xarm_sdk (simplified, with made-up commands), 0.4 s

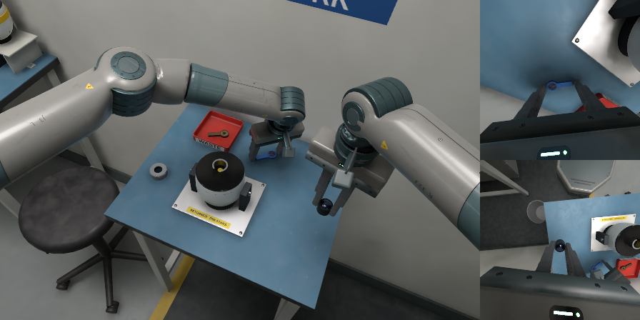R 612 -170 205, 0 0 -100, 0 100 0, 26. L 777 64 15, 14 21 -97, -82 57 0, 76. Base. Camera 240 -208 766, 50 34 -80, 60 -80 4
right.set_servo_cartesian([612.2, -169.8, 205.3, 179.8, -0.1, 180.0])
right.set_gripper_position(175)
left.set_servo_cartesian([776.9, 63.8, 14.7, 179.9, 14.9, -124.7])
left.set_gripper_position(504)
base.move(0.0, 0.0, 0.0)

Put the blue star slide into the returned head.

right.set_servo_cartesian([612.2, -169.6, 205.4, 179.9, -0.1, 180.0])
right.set_gripper_position(129)
left.set_servo_cartesian([776.8, 63.7, 30.7, 179.9, 14.7, -122.5])
base.move(-0.1, 0.0, 0.0)
